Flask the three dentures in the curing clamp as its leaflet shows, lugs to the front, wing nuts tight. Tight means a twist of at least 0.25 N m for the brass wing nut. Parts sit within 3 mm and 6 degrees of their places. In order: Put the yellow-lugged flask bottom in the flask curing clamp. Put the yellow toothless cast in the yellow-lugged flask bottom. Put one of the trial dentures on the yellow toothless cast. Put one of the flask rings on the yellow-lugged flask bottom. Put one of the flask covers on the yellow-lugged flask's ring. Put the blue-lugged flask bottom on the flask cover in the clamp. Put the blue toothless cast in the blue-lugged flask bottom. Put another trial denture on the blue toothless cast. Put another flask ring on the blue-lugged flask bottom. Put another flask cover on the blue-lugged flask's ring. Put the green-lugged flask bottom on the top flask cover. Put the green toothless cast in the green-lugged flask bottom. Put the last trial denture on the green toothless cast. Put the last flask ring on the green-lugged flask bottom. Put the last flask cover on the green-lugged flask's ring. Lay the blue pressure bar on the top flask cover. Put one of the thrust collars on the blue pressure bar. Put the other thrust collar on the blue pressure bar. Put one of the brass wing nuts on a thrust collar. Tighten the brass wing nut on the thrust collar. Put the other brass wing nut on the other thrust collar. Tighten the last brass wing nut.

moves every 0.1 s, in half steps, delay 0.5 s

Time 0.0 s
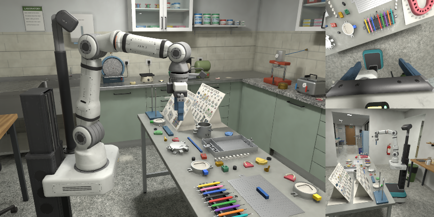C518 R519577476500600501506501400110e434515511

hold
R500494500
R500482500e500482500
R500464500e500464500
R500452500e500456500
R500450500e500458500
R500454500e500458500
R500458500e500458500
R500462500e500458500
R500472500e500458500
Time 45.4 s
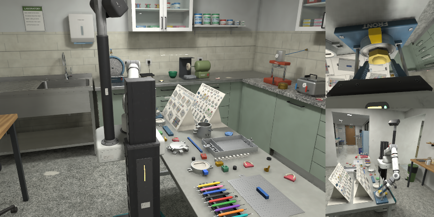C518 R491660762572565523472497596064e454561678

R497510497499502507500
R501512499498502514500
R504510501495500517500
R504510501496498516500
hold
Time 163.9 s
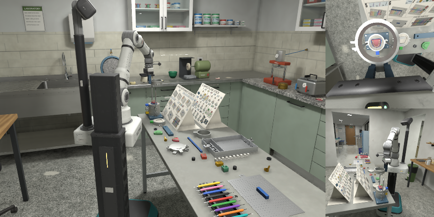C518 R477604755500600499528499404022e452512672

R500498500
hold
hold
hold
R486508493
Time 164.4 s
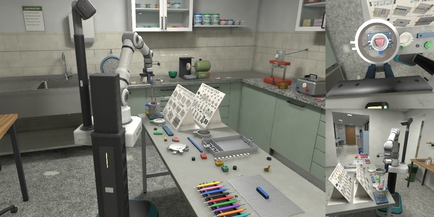C518 R476604758500600500528500404022e451514674

R473518488
R474522488
R487520495
R498520499
R500516500
R500510500
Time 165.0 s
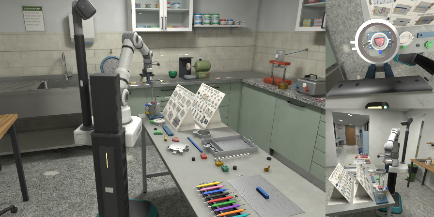C518 R474605757500600500528500404022e451513674

hold
hold
hold
hold
R500520500
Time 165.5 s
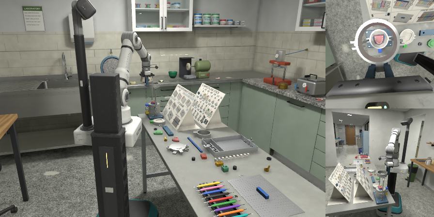C518 R471611756500600500528500404022e450513675

R500546500
R500566500
R500572500
R501586503
R502584505
R504574501
R504570501
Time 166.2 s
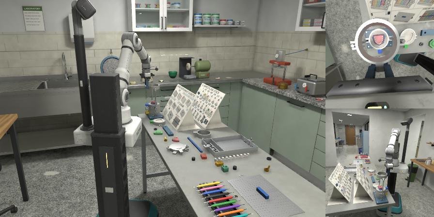C518 R471616756500600500528500404022e450515677

R503556503
R504536501
R504522501
R504516501
hold
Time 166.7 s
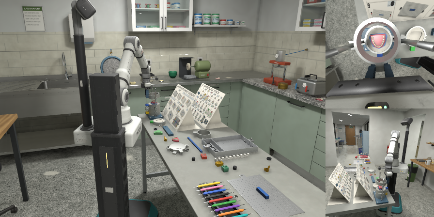C518 R471636756500600500528500404022e452522685

hold
hold
R501498503498498510500
R501500503496498518500
R499500502497500514500
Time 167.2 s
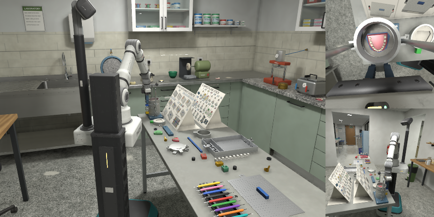C518 R471646756500600500528500404022e454526689

R499500502499500504500
hold
hold
R500500500
R500500500500500500514
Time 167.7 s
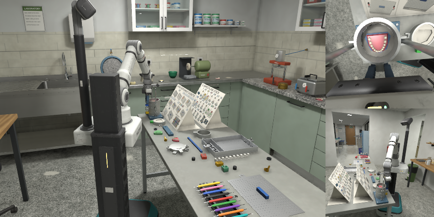C518 R471647756493600498528500404022e456528690

hold
hold
hold
R500496500
R500476500
R501452498500498500540
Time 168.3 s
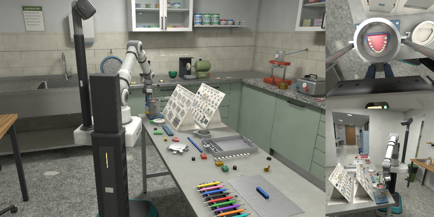C518 R471647756491600497528500404022e456528690

R502436490500492500540
R505432476502486501540
R512444449502482501540
R521460420503478499538
R529480400503474499500
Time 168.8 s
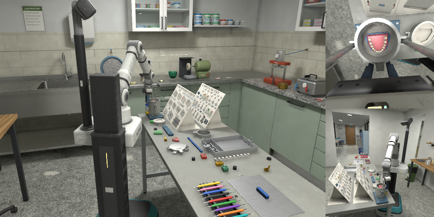C518 R471645757491600497528499404036e456527690

R533496388501472498500
R535506383501472498500
R538512380501470498500
R539518378501470498500
R541522379500470500500
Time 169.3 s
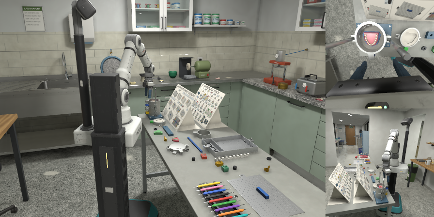C518 R474630746492600498541501409080e455516677

R540522380500470500500
R542524381501470498500
R542526381501468496500
R542528381501468498500
R544528382501470498500
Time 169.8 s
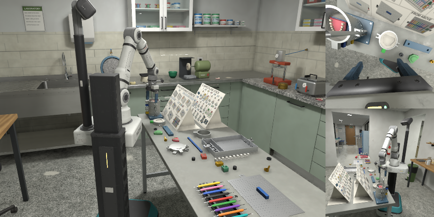C518 R484632715494600498564503423100e457506659

R544528382501470498500
R544530382499468497500
R544530382499468497500
R546532383501468498500
R546532383501470498500
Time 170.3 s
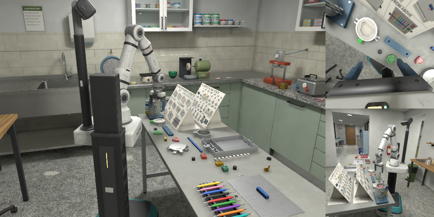C518 R495639683495600499583504445100e462503647

R546532383499470497500
R546532383499468497500
R546534383499468497500
R546534381499468497500
R548534381500468496500
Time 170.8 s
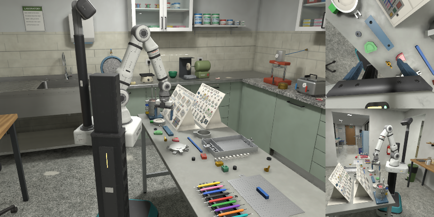C518 R506647652496600500596504471100e473504636

R547534385500468496500
R542534392499470497500
R538530403498474499500
R529524428498482499500
R521516454499488497500
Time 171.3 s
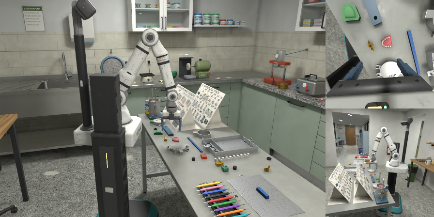C518 R518655621498600500600502500100e488510620

R510508478
R505502493498498499500
hold
hold
hold
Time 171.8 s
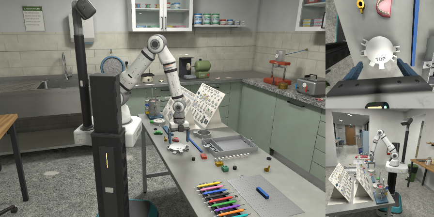C518 R528663595499600501597500525100e497518603

R503516491500500500460
R507532481500500500460
R508538479500500500460
R506536483500500500460
R503528491500500500460
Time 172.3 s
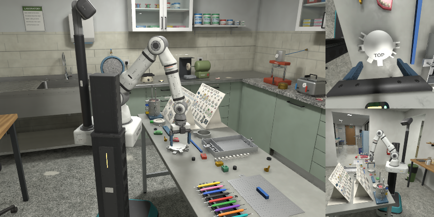C518 R530664593500600500596500528100e498519601

R501520496500500500460
R500508500498500499468
hold
hold
R500500500500500500460
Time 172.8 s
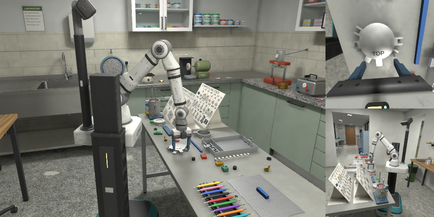C518 R531672589500600500596500528076e504525597

hold
hold
hold
hold
hold
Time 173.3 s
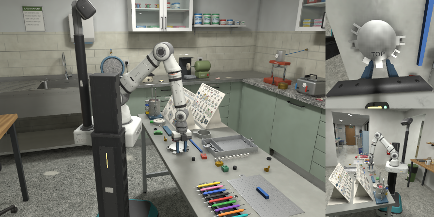C518 R531674588500600500596500528035e506527597

R500476500
R499454502
R496440511500504500500
R491436524502510501500
R484428549502516501500
R475424574502524501500
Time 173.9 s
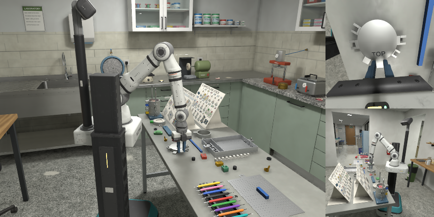C518 R531674588500600500596500528022e506527597

R471424590500528500500
R468426597502528501500
R466428603502528501500
R465432606502530501500
R466436609502530501500
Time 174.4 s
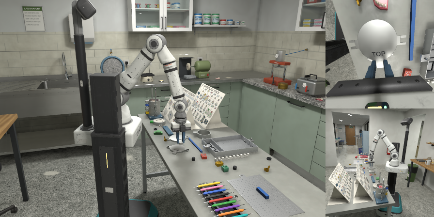C518 R530659594500600500598500521022e494515604

R466438609504530501500
R463442610504530501500
R465446613503530499500
R466450615503530499500
R463452616504530501500
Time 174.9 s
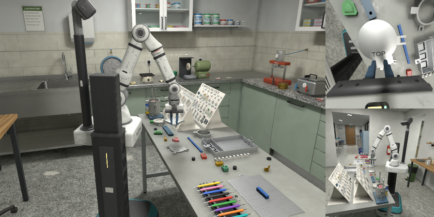C518 R521640619501600499600499495022e472502619

R463454616504530501500
R464456619504530501500
R464460619504530501500
R464464621502530501500
R462468620502530501500
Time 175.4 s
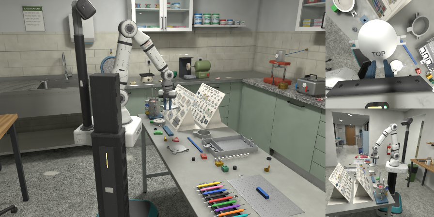C518 R511625649501600499595499468022e453497626

R461470622504530501500
R463472623504530500500
R463474623503528499500
R464478621502528501500
R464482619502528501500
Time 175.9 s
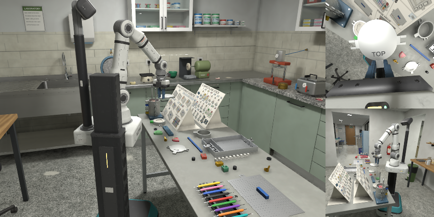C518 R501614679500600499582499443022e448497630

R466486615502528501500
R465490613503528499500
R466492615503528499500
R464494619503528499500
R467500613502528501500
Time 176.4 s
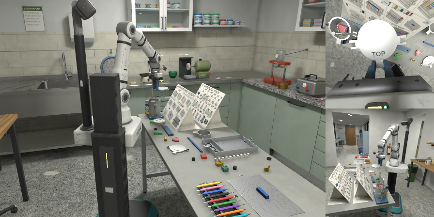C518 R490607711500600499564499423022e450499643

R470502600502524501500
R479502569503516499500
R488502538503510499500
R493502519
R498500510502502501500
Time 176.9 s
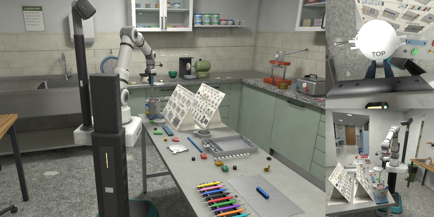C518 R480604741500600499542499409022e451507663

hold
R500498500501502498500
hold
hold
hold
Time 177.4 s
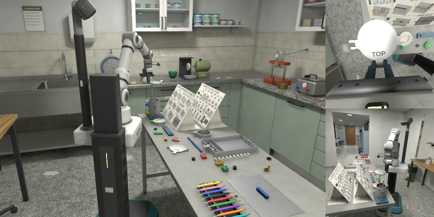C518 R475605758500600500529500404022e451514674

hold
hold
R486508491
R474518484
R475522487
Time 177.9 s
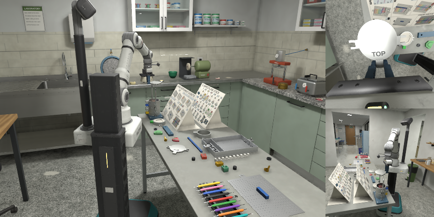C518 R475605758500600500528500404022e451514675

R488520493
R498518499
R500514500
R501508498500500500500
hold
hold
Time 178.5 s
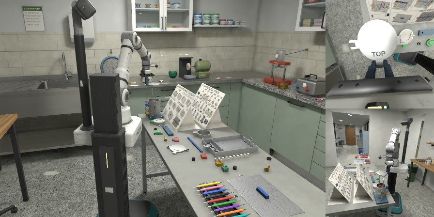C518 R471608756500600500528500404022e450513674

hold
hold
R500518500
R500538500
R500552500
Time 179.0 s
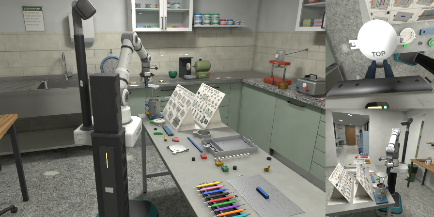C518 R471612756500600500528500404022e450514675

R500552500
R500552500
R500552500
R500554500
R500552500
R500544500
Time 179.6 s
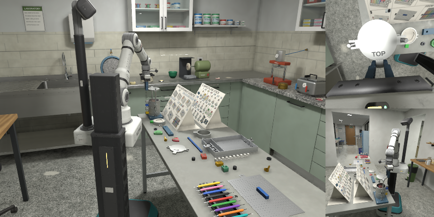C518 R471619756500600500528500404022e450516677

R500532500
R501522498
R501516498
hold
R500500500
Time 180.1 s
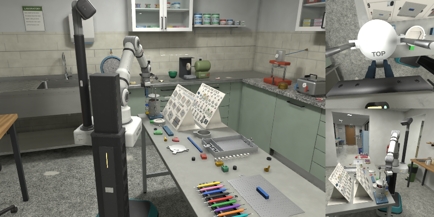C518 R471634756500600500528500404022e452521684

hold
hold
hold
R500500500500500500514
hold
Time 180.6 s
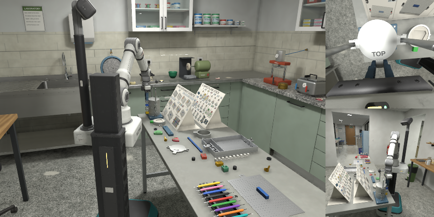C518 R471640756500600500528500404022e453523686

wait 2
R501496498
R500480494
R502464484500500500540
R505460457500502500540
R510470427500504500540
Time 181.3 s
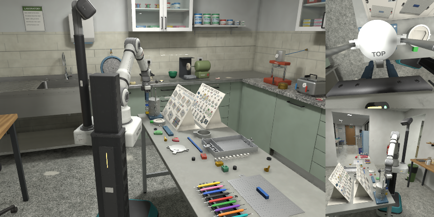C518 R471640756500600500528500404036e453523686

R518490406500504500540
R525512398500504500538
R532538403500504500500
R535558411500504500500
R535578421498506499500
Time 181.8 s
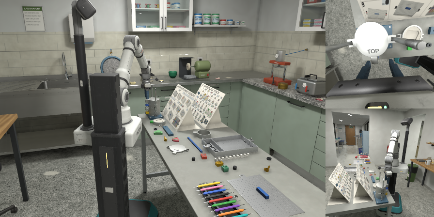C518 R471634750500600500527500404058e452519681

R536588432498506499500
R535590447500504500500
R530584460500504500500
R522562476
R510540489
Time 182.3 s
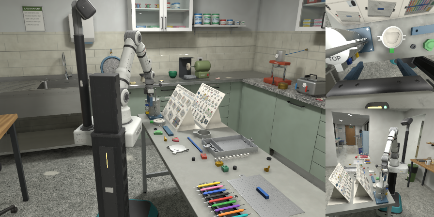C518 R479642725500600501523501403100e456512670

R506518496501502498500
hold
R500500500500500500500
hold
hold
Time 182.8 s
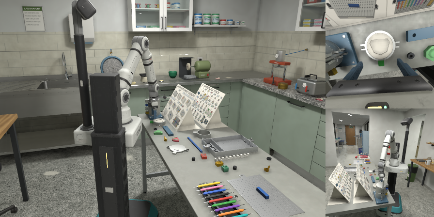C518 R487663714500600500519500402100e467520677

hold
R486510497500500500460
R475522493500500500460
R475528493500500500460
R482530496500500500460
R491534497500500500460
R498532499500500500462
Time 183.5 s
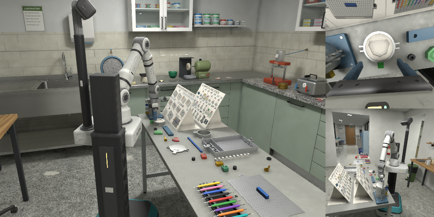C518 R487665713500600500519500402100e468522679

R502526501
R502516501
R500508500
hold
hold
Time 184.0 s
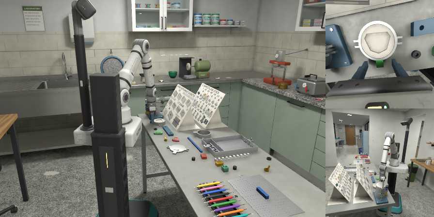C518 R482672712500600500519500402065e468526684

R500498500500500500464
hold
hold
hold
hold
hold
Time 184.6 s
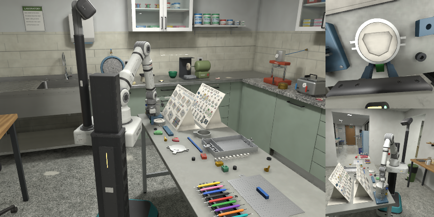C518 R483676712500600500519500402036e469529686

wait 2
R500478500
R503454499
R509424499
R515402501501498498500
R523388506
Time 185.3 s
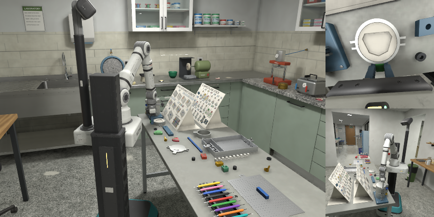C518 R483676712500600500519500402022e469529686

R531382509501496498500
R535382515
R532382523
R525384531499496497500
R520384539
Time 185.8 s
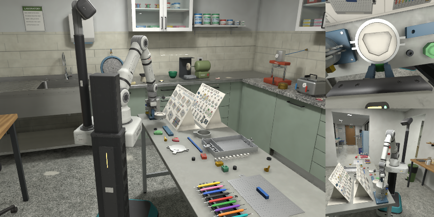C518 R485659713500600500520500402022e466519677

R513390552500496500500
R502396563500496500500
R489412575501496498500
R475428585
R461450594501496498500
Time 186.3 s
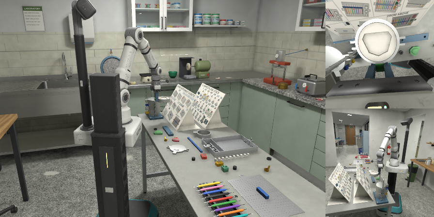C518 R492628718500600500522500403022e459507660

R451468599
R447490591
R448502577503498499500
R463508553
R478508530503498499500
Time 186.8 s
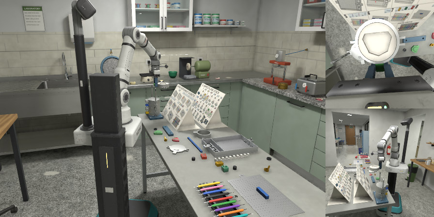C518 R489604737500600500525500403022e455506660

R489504513
R494500504
R497498501
R500498500
hold
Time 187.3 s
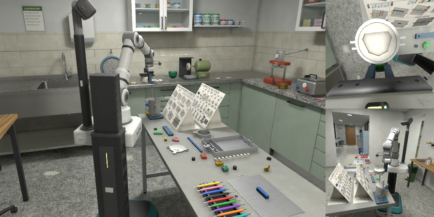C518 R477603757500600500527500404022e452513673

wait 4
R489504494501500496500
R479512488
R475514487500500496500
R482512491
R491512495
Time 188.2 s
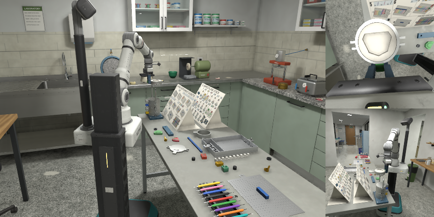C518 R476604759500600500528500404022e452514675

R497512497
R499512497
R500510500
R500506500
hold
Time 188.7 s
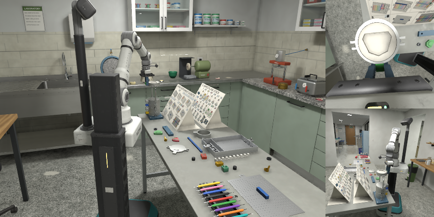C518 R471608756502600500528500404022e449513674

hold
hold
hold
R500518500
R500542500
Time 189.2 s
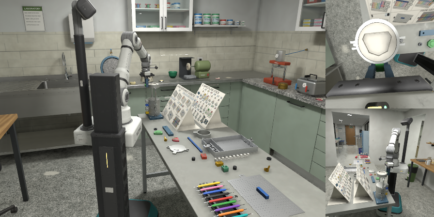C518 R471611756502600500528500404022e450513675

R500562500
R503566499
R500568500
R500564500
R501548498
R501530498
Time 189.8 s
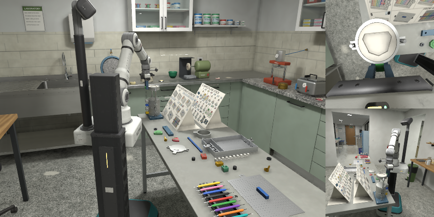C518 R471618756502600500528499404022e450515676

R501518498
R500512500
hold
hold
R501496498501498498500
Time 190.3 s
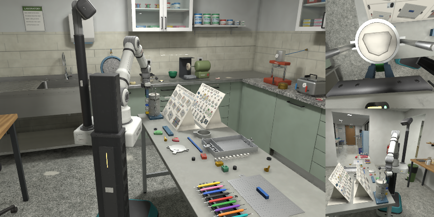C518 R471634756502600500528499404022e452521683

hold
hold
hold
R500500500500500500514
hold
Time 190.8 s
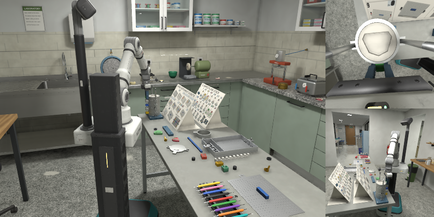C518 R471637756502600500528500404022e452522685

hold
hold
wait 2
R500496500
R500476500
R501458496
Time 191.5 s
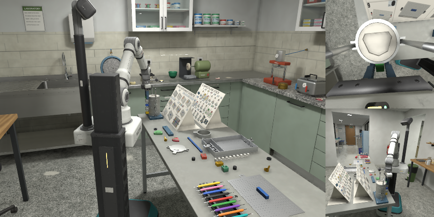C518 R471637756502600500529500404032e452522685

R503460480498494499500
R507472464496488500500
R509486446495482502500
R512494432493478502500
R519504415491472501500
